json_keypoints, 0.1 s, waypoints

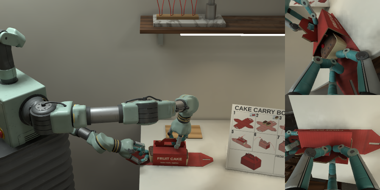R 596 -386 86, -4 18 -98, 20 -96 -19, 6, tips 0 -12 146, 9 4 145, -11 6 146. L 507 -286 31, 78 -50 -38, -63 -59 -51, 25, tips 0 18 136, -17 9 108, -21 -11 146. Base. Camera -477 -1259 1102, 61 63 -48, 71 -70 0
{"right": {"points": [601.0, -407.8, 204.2, 593.1, -373.0, 88.9, 598.3, -398.4, 83.9], "thumb": [0.0, -11.9, 146.1], "index": [9.0, 3.8, 145.3], "middle": [-10.6, 5.6, 145.7]}, "left": {"points": [413.2, -226.1, 75.7, 492.7, -299.5, 19.2, 520.7, -273.1, 42.0], "thumb": [0.0, 18.5, 136.4], "index": [-16.9, 9.1, 108.4], "middle": [-20.6, -11.2, 146.4]}, "base": [0.0, 0.0, 0.000]}

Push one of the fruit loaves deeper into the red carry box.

{"right": {"points": [600.7, -407.5, 202.6, 592.6, -373.4, 87.1, 597.6, -398.6, 82.3], "thumb": [0.0, -11.3, 145.9], "index": [8.0, 4.9, 145.5], "middle": [-10.6, 6.8, 145.8]}, "left": {"points": [424.5, -231.6, 75.5, 503.4, -306.1, 19.5, 531.7, -279.6, 42.1], "thumb": [0.0, 18.6, 136.5], "index": [-17.3, 9.8, 108.5], "middle": [-20.6, -11.9, 147.7]}, "base": [0.1, -0.1, 0.000]}
